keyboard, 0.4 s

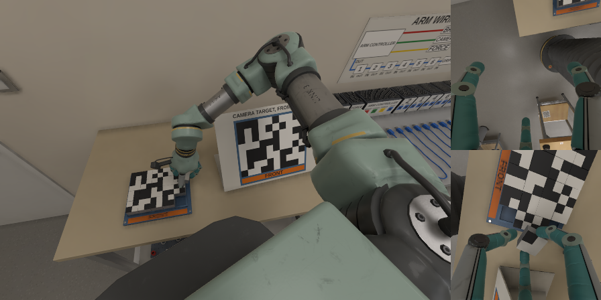R -148 575 351, -21 98 -2, 2 3 100, 39, tips 0 -25 145, 26 13 146, -26 12 146. L -497 262 7, 0 100 0, 86 0 52, 142, tips 0 82 147, 71 -41 147, -71 -41 147. Base. Head -31 50. Camera 669, 0 77 64, 100 0 0

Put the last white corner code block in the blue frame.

R> a3 f6 s43 i2 q8 j3 x14
